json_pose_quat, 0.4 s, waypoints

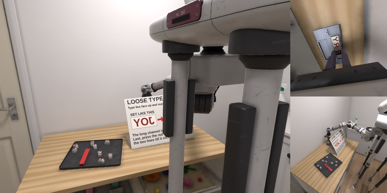R 871 10 856, 1 0 -100, 100 2 1, 18. Base. Camera -359 401 1358, 93 -29 -25, -30 -95 -3
{"arm": {"position": [0.871, 0.010, 0.856], "rotation": [0.004, 0.701, 0.713, 0.003], "gripper": 0.018}, "base": [0.000, 0.000, 0.000]}

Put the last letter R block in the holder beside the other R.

{"arm": {"position": [0.871, 0.011, 0.844], "gripper": 0.000}}
